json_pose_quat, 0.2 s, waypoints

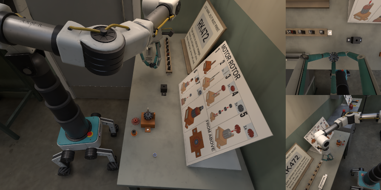R 563 27 91, 1 1 -100, -62 -79 -1, 33, tips 0 -21 199, 20 12 199, -20 12 199. Base. Camera 463 -639 610, 4 66 -75, 100 -9 -3
{"arm": {"position": [0.563, 0.027, 0.091], "rotation": [0.006, -0.945, 0.327, -0.004], "gripper": 0.033, "thumb": [0.000, -0.021, 0.199], "index": [0.020, 0.012, 0.199], "middle": [-0.020, 0.012, 0.199]}, "base": [0.000, 0.000, 0.000]}

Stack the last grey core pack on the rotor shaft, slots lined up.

{"arm": {"position": [0.544, -0.043, 0.105], "rotation": [0.003, -0.945, 0.327, -0.001], "gripper": 0.018, "thumb": [0.000, -0.010, 0.196], "index": [0.007, 0.003, 0.195], "middle": [-0.006, 0.003, 0.195]}}
